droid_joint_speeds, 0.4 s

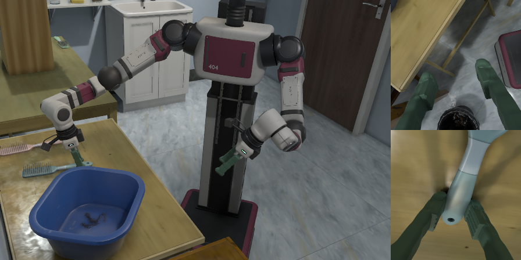R joints 35 46 35 -134 94 -154, 442 -436 20, -13 19 -97, -81 -59 0, 25. L joints 32 16 90 -126 107 -64, 452 78 142, 3 -57 -82, -100 -2 -2, 50. Torso joints 710. Camera 1482 229 850, -84 -20 -50, -27 96 6

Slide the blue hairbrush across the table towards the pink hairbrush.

[0.04, -0.01, -0.14, -0.02, -0.06, -0.07, 1.00, 0.01, -0.01, -0.01, -0.02, 0.00, 0.00, 0.50, -0.001]
